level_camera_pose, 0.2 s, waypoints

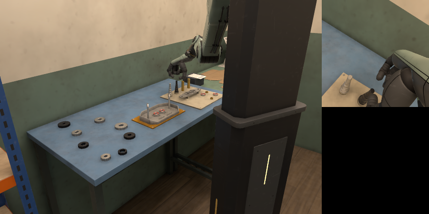R 87 498 1550, -9 99 -11, -77 0 64, 22, tips 23 27 129, 22 85 130, 8 52 90, -13 48 79. Base. Camera 593, -1 40 91, 100 2 0
R522624638491599489423500564022t500500500i500500500m500500500r500500500 B500500500

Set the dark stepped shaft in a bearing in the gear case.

R521628637491599489423500564016t500504500i501496500m500500499
